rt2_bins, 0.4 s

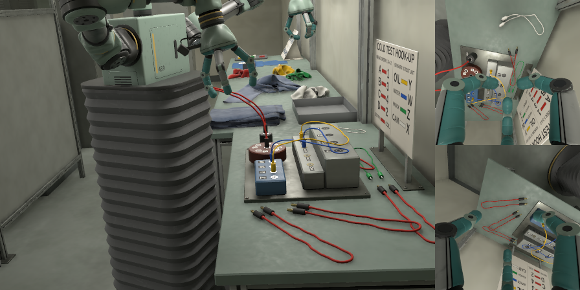R 476 -290 365, 26 -4 -97, -32 94 -13, 100, tips 0 -58 147, 50 29 147, -50 29 146. L 447 402 414, 13 2 -99, 40 91 7, 35, tips 0 26 132, 22 -13 133, -23 -13 132. Base. Camera 971 -1270 561, -46 84 -29, 88 46 -8

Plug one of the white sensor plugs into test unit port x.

0 128 128 128 128 128 128 75 128 128 128 128 128 128 128 128 128 120 156 102 118 135 209 191 128 128 128 128 128 128 128 128 128 128 128 128
